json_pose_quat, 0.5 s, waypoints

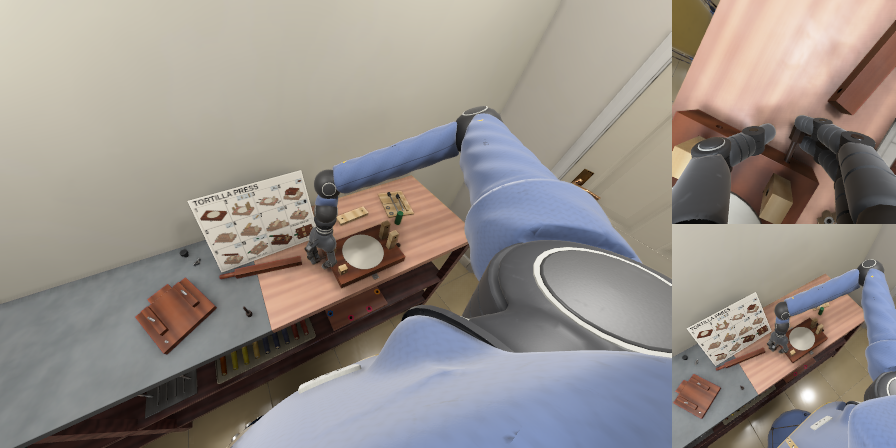R 575 -227 913, -5 16 -99, 94 34 1, 28, tips 0 -23 176, 15 23 178, -15 32 180. Base. Head -30 49. Camera 127 -40 1701, 57 -33 -75, -50 -87 0
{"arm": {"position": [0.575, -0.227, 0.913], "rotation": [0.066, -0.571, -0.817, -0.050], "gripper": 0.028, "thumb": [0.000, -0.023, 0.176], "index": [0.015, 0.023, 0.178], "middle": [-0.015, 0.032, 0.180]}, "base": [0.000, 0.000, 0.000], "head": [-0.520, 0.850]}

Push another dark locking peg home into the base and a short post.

{"arm": {"position": [0.570, -0.247, 0.911], "rotation": [0.063, -0.586, -0.807, -0.040], "gripper": 0.012, "index": [0.015, 0.018, 0.177], "middle": [-0.015, -0.018, 0.157]}}
